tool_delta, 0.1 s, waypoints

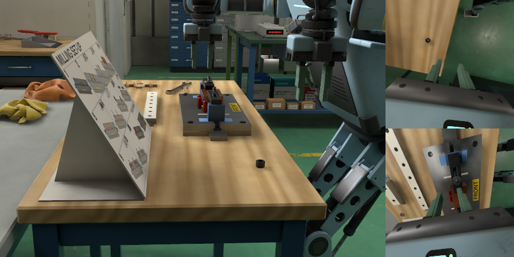R 31 225 1383, 0 100 0, 100 0 10, 35. L 251 211 926, 0 100 0, 100 0 9, 39. Base. Camera 375, 1 30 95, 100 -2 0

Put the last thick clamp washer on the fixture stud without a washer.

R501495503499500500500 L501494501500500499500 B543491533
